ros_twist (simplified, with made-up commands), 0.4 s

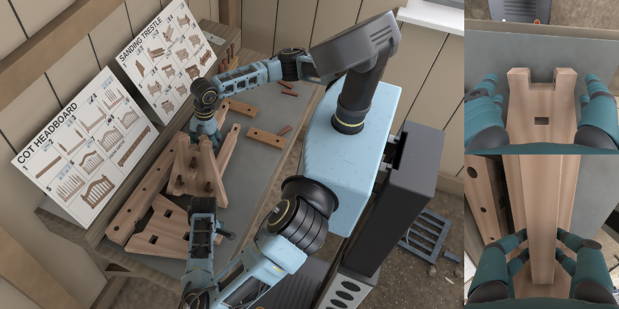R 469 -90 160, -3 19 -98, -99 -15 0, 29, tips 18 -22 130, 19 23 131, -19 23 131, -19 -22 131. L 330 163 41, 0 1 -100, -5 100 1, 112, tips 19 72 128, 19 -72 127, -19 -72 128, -19 72 128. Base. Camera 37 609 1201, 26 -55 -80, -91 -42 0

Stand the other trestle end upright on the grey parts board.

right_twist: {linear: {x: 0.000, y: 0.000, z: 0.000}, angular: {x: 0.00, y: 0.00, z: 0.00}}
right_gripper: {position: 0.014}
right_thumb: {thumb_x: 0.000, thumb_y: 0.000, thumb_z: 0.000}
right_index: {index_x: 0.000, index_y: 0.000, index_z: 0.000}
right_middle: {middle_x: 0.000, middle_y: 0.000, middle_z: 0.000}
right_ring: {ring_x: 0.000, ring_y: 0.000, ring_z: 0.000}
left_twist: {linear: {x: 0.001, y: 0.000, z: -0.006}, angular: {x: 0.00, y: 0.00, z: 0.00}}
left_gripper: {position: 0.112}
left_thumb: {thumb_x: 0.000, thumb_y: 0.000, thumb_z: 0.000}
left_index: {index_x: 0.000, index_y: 0.000, index_z: 0.000}
left_middle: {middle_x: 0.000, middle_y: 0.000, middle_z: 0.000}
left_ring: {ring_x: 0.000, ring_y: 0.000, ring_z: 0.000}
cmd_vel: {linear: {x: 0.000, y: 0.000}, angular: {z: 0.000}}
